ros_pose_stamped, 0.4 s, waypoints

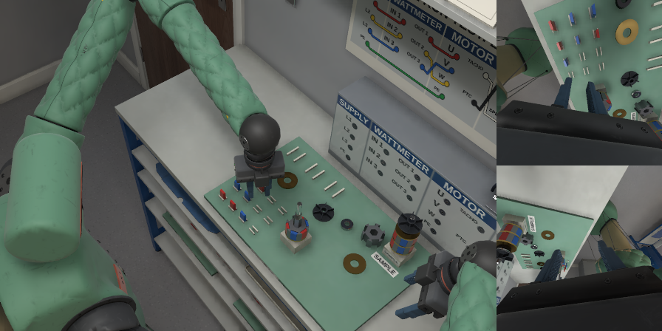R 618 -423 211, -27 37 -89, -81 -59 0, 68. L 537 -8 138, 0 0 -100, 92 -40 0, 28. Camera 94 -678 1246, 33 53 -78, 85 -53 0
right_pose: {position: {x: 0.6180, y: -0.4235, z: 0.2105}, orientation: {x: -0.866, y: 0.442, z: 0.209, w: 0.105}}
right_gripper: {position: 0.0682}
left_pose: {position: {x: 0.5368, y: -0.0083, z: 0.1379}, orientation: {x: -0.837, y: -0.548, z: -0.003, w: 0.000}}
left_gripper: {position: 0.0283}

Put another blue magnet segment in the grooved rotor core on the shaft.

right_pose: {position: {x: 0.6179, y: -0.4237, z: 0.2109}, orientation: {x: -0.866, y: 0.442, z: 0.209, w: 0.105}}
left_pose: {position: {x: 0.5091, y: 0.0103, z: 0.0919}, orientation: {x: -0.987, y: -0.158, z: -0.001, w: 0.002}}
